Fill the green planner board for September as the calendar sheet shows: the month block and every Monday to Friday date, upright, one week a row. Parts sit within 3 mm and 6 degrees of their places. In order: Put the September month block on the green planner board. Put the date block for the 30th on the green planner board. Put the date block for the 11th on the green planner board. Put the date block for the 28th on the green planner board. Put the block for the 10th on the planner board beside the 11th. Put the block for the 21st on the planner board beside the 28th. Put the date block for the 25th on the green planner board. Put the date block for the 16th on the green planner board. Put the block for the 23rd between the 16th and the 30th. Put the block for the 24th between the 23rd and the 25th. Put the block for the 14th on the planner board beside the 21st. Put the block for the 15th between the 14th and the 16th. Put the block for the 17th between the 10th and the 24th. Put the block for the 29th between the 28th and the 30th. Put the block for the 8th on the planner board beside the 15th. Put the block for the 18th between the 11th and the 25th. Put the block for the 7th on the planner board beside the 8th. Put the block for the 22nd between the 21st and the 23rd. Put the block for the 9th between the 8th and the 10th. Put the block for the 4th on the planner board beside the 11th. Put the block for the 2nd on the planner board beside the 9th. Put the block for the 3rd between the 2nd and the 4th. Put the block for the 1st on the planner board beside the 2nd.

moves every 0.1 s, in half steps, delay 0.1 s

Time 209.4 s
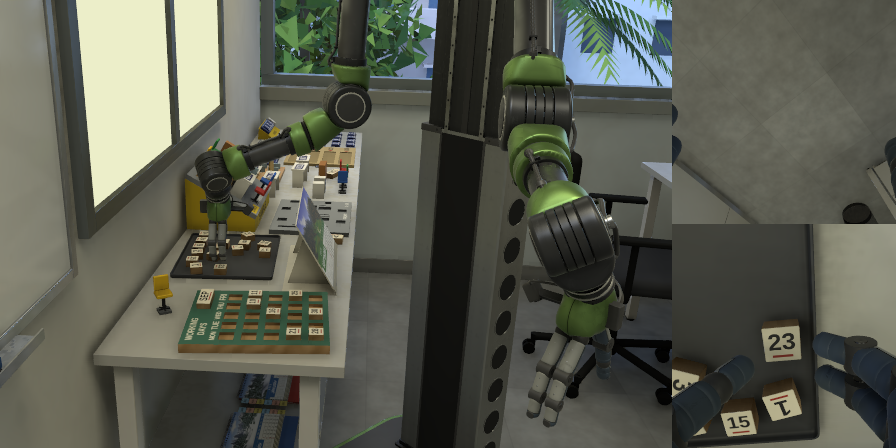C519 R431664658500600500501500400038t500472645i512527647m488527646e507569654 L578622443500600500574500567126t500575645i512426647m488426647e576549515

hold
R500512500
R500522500
R501532502
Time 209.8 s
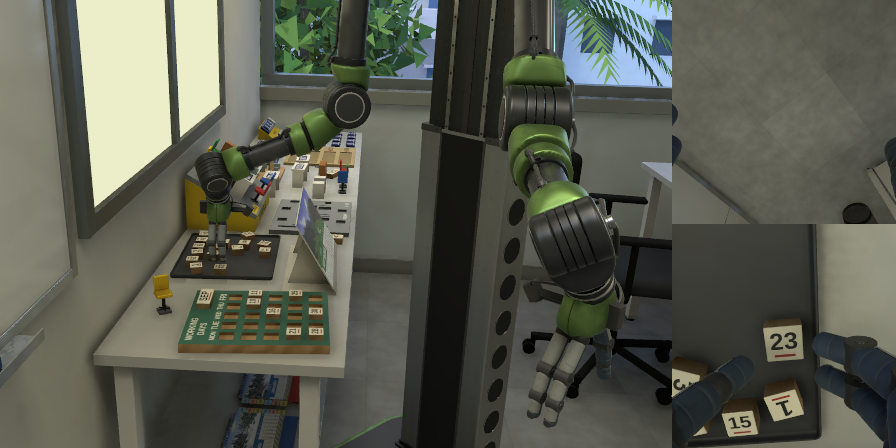C519 R431665658500600500501500400038t500472645i512527647m488527646e506569654 L578622443500600500574500567126t500575645i512426647m488426647e576549515

R499536503
R501534502
R499526503t500504500i500495500m500496500
R501518502
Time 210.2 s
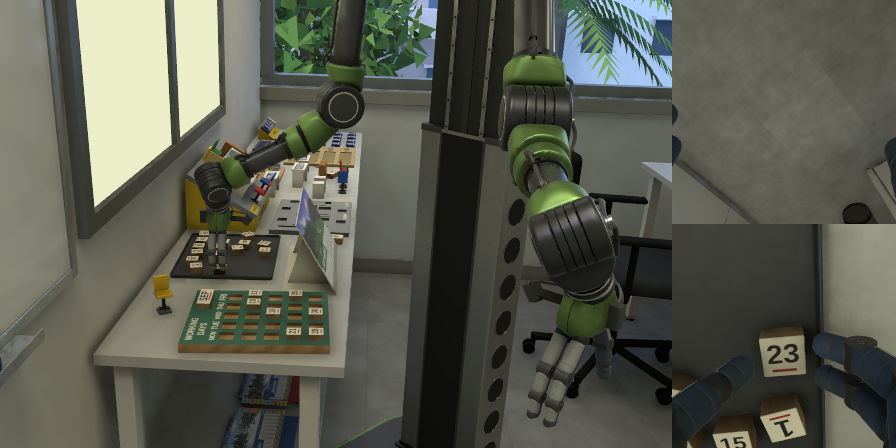C519 R431671658500600500500500400037t500472645i512527647m488527646e503569654 L578622443500600500574500567126t500575645i512426647m488426647e576549515

Rt500504500i500495500m500496500
R501506502t500504500i500494500m500496500
R501502502t500504500i500494500m500496500
Rt500499500i500499499m500496500
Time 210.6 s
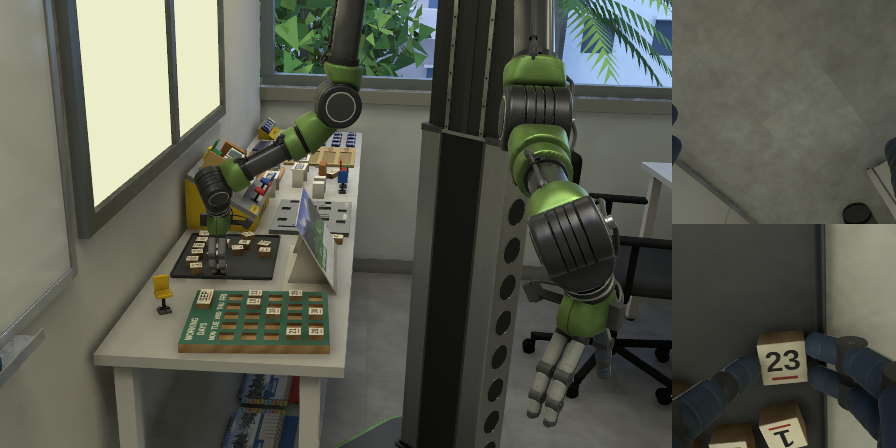C519 R431673658500600500500500400028t500477645i512521647m488522646e501569654 L578622443500600500574500567126t500575645i512426647m488426647e576549515

R501498502t500502500i500497499m500499500
R501486502t500507498i500494498m500497499
R501470502t500511496i500492497m500495498
R503444501500504500500t500512496i500491497m500493498
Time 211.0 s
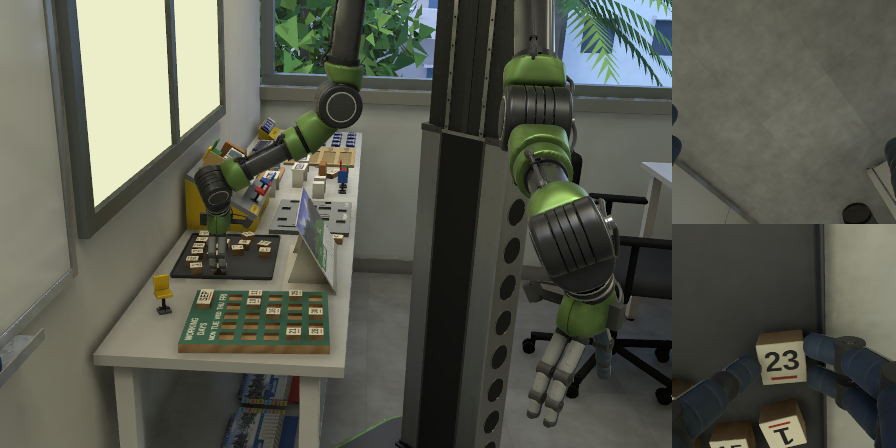C519 R431672658500600500501500400026t500477645i512520647m488521647e502569654 L578622443500600500574500567126t500575645i512426647m488426647e576549515

R507428495500508500500i500490497
R515434483500524500500t500510497m500492498
R526456469499544498500
R540478451497572499500
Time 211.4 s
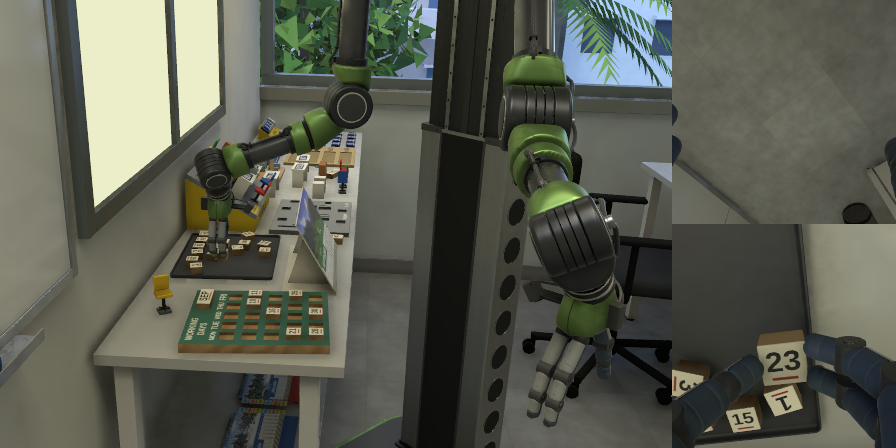C519 R432661657500600500492500400025t500478645i512520647m488521646e508569655 L578622443500600500574500567126t500575645i512426647m488426647e576549515

R553492434498594501500
R563496422495610504500
R567498417494618507500
R572498418492620506500
